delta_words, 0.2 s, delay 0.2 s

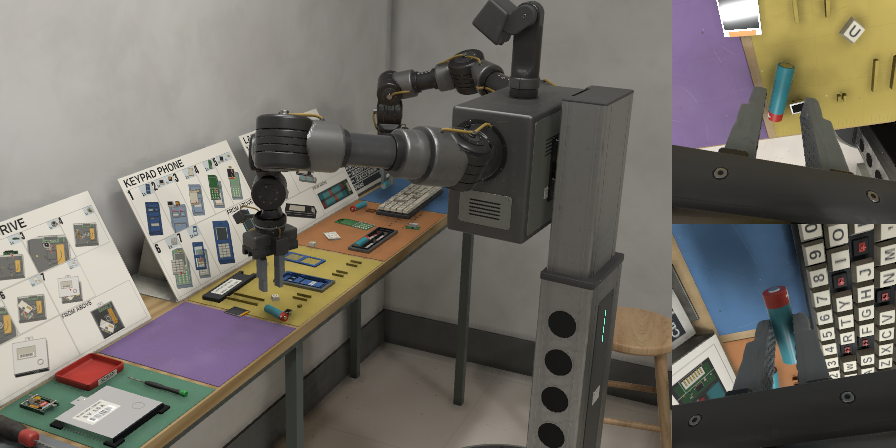R 161 744 2583, 0 100 1, 89 0 -45, 17. L -133 739 1766, 0 100 0, 78 0 63, 30. Base. Camera 811, 0 32 95, 100 -1 0

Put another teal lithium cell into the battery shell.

R left 18 down 3 near 104 tipaway 0 close 6 L down 1
